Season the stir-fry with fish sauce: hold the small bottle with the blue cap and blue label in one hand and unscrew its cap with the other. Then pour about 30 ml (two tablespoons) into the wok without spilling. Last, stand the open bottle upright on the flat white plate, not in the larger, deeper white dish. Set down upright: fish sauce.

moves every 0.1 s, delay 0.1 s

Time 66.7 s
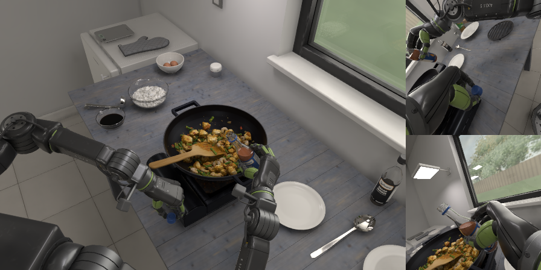C545 R531671409469536588569444546038t515516624i520569625m504568626r487568622l473563609e504702292 L472709370500600500401500510009t515469624i515435625m507455562r490457556l478459551e376655401

R511498549501508485500 L498551498500505500500e501549496
R511498549500508485500 L498549499500505500500e499547493
R509497546500508486500 L498545499500505500500e499544490
R507497541500507488500 L498541498500504500500e499534490
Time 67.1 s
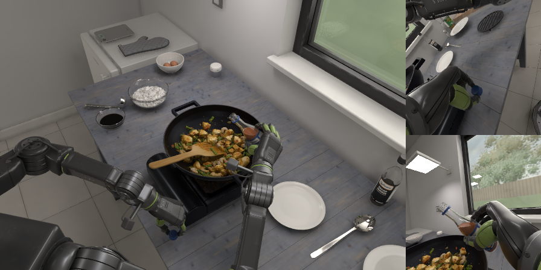C545 R537671427485539591561432540038t515516624i520569625m504568626r487568622l473563609e507701312 L472728370500600500401500517009t515469624i515435625m507455562r490457556l478459551e375676398

R504498530500505491500 L498529498500503499500e502518493
R501498518500503494500 L498517499e502505497
R499498508501502496500 L499507499
L499501499501500500500
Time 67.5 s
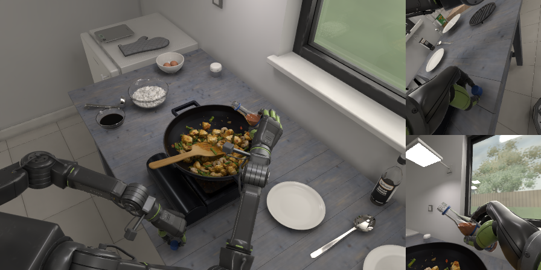C545 R541671439496541591556425536038t515516624i520569625m504568626r487568622l473563609e505702322 L472740370500600499402500521009t515469624i515435625m507455562r490457556l478459551e375680397

hold
hold
hold
hold
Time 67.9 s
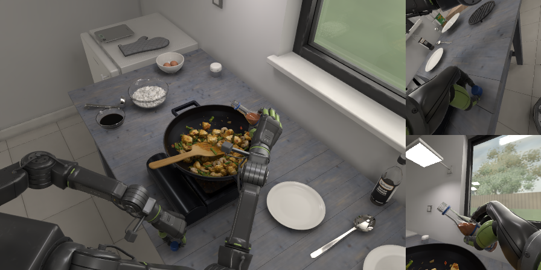C545 R541671439496540592555425535038t515516624i520569625m504568626r487568622l473563609e504702322 L472740370500600500402500521009t515469624i515435625m507455562r490457556l478459551e376680397

R498497498 L499498499
L499497498
R498497498
hold
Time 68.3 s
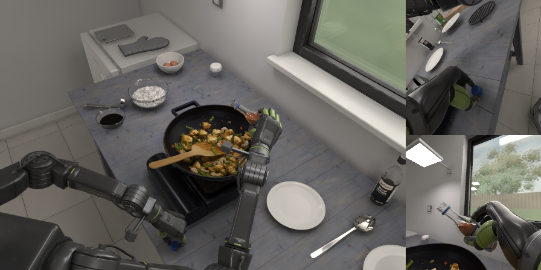C545 R541671439496540592556425535038t515516624i520569625m504568626r487568622l473563609e504702322 L472740370500600500402500521009t515469624i515435625m507455562r490457556l478459551e376680397

hold
L498499499
L498501499
L498503499
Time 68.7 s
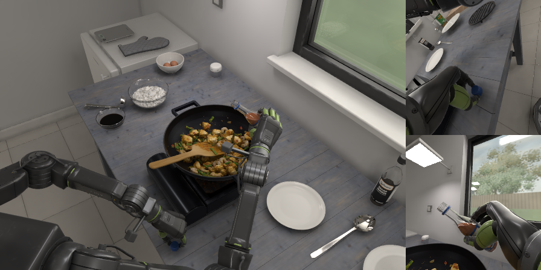C545 R541671439496540592555425535038t515516624i520569625m504568626r487568622l473563609e504702322 L472740370500600500402500521009t515469624i515435625m507455562r490457556l478459551e376680397

L499504499
L499504499
L499504499
L498499499
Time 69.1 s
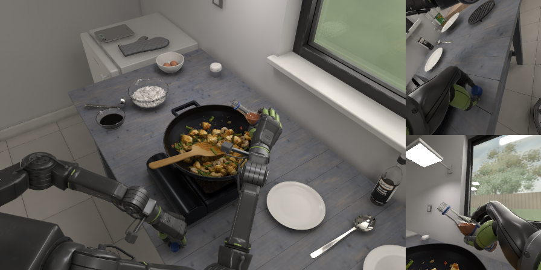C545 R540671439496540592555425535038t515516624i520569625m504568626r487568622l473563609e504702322 L472741370500600500402500521009t515469624i515436625m507455562r490457556l478459551e376681396

Lt505464484
hold
hold
hold
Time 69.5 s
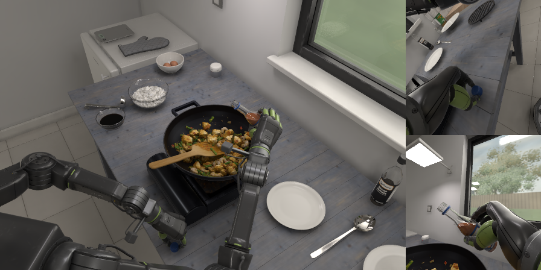C545 R541671439496540592556425535038t515516624i520569625m504568626r487568622l473563609e504702322 L472741370500600500402500521009t515470624i515436625m507455562r490457556l478459551e376681396

hold
R498498499 Lt503477492i504523491
R498498499500500499500 Lt500496499i500504499
R499499500500500498500 Lt500502500i500498500
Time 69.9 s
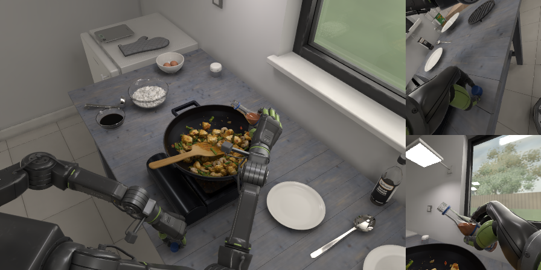C545 R541671439497540592555424535038t515516624i520569625m504568626r487568622l473563609e505702322 L472741370500600500402500521010t515470624i515436625m507455562r490457556l478459551e376681396

R499499500499500497500e506492497 Lt500503500i500496500
R499500500499500496500m500485493e508490495 Lt500509499i500493500m500501502r500501501l500501501
R499500500499500496500e507490496 L499498499t500515499i500486500m500501506r500502504l501502503
R500501501499500495500 L499492499t500515499i500484500l501502505
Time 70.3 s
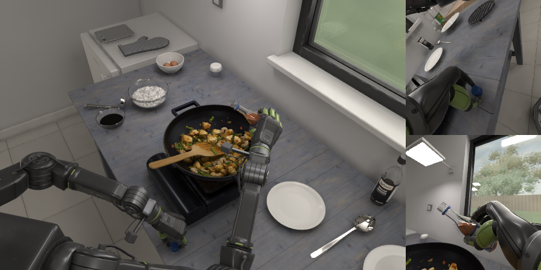C545 R541672440499541591552422536038t515515624i520569625m503568625r487567622l473563609e507700320 L472741370500600500402500521019t515477624i515430625m507455564r490458557l478459552e376681396

R500500502499500494500 L499485499t500506500i500490500m500500506r500501507l500501503e500497501
R500502502498500493500 L497473500t500499501i500501500m499500506l500500502e498493504
R500501502498500492500 L493463501i500505500r500500504l500500502
R500500502499500492500 L481461506m500500503r500500502
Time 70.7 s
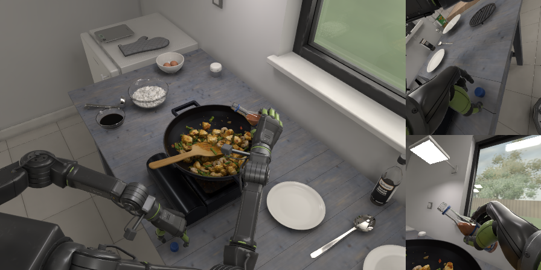C545 R542674441502543590545419538038t516515624i520569625m503568625r487567622l473563609e509696320 L472733370500600500402500521033t515485624i515419625m506456572r490460564l478461556e374677399

R500502502498500492500 L467465511l500500502
R500502503498500492500 L456470514r500500501
R500501502498500492500 L452473515499501500500l501500502
R500502501499500493500 L454477514
